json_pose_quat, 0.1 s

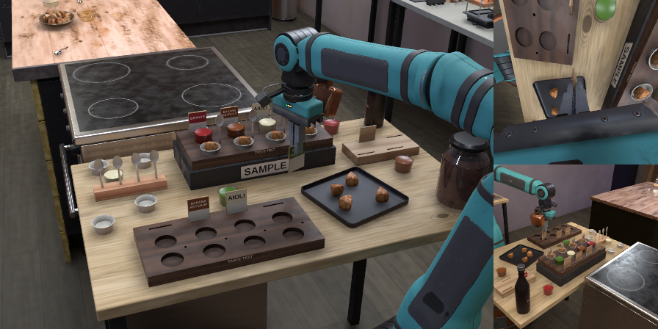R 426 57 958, -2 -1 -100, 97 26 -2, 3. Camera -599 651 1587, 79 -36 -50, -42 -91 0
{"arm": {"position": [0.426, 0.057, 0.958], "rotation": [0.006, -0.610, -0.792, 0.009], "gripper": 0.003}}

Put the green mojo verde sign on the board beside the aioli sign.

{"arm": {"position": [0.416, 0.087, 0.952], "rotation": [0.010, -0.683, -0.730, 0.012], "gripper": 0.005}}
